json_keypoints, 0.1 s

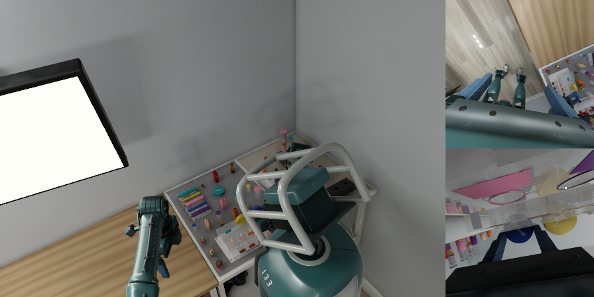R 235 -498 70, 60 -73 -32, 77 63 0, 57. L 415 -38 385, 0 0 -100, 0 -100 0, 110. Base. Camera 40 520 1253, 23 -75 -62, -97 -19 -13
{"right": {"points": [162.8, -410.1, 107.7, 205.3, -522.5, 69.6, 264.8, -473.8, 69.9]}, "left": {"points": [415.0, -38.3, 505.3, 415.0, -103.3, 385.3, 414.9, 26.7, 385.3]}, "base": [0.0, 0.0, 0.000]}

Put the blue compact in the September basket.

{"right": {"points": [162.5, -409.9, 107.8, 199.3, -527.0, 69.6, 270.3, -468.7, 69.9]}, "left": {"points": [414.9, -38.2, 505.3, 414.9, -103.2, 385.3, 414.8, 26.8, 385.3]}, "base": [0.0, -0.2, 0.000]}
